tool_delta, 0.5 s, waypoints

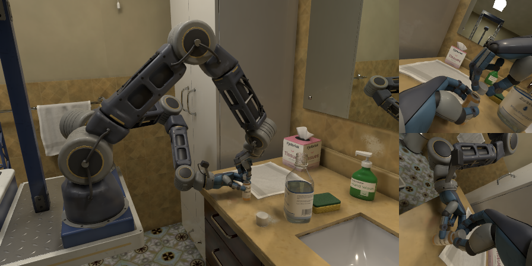R 146 423 877, 16 98 9, -39 -2 92, 14, tips 13 25 104, 20 52 105, 5 52 105, -8 37 47. L 147 467 884, 80 21 -56, -57 0 -82, 22, tips 13 -21 104, 21 -56 105, 5 -56 106, -9 -36 47. Camera 519, -1 29 96, 100 3 0

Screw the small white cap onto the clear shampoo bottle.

R496500503502515500486t501517494i498492497m500492496r500500500 L498500500500500500485t501471488i497515495m500514495r500500500
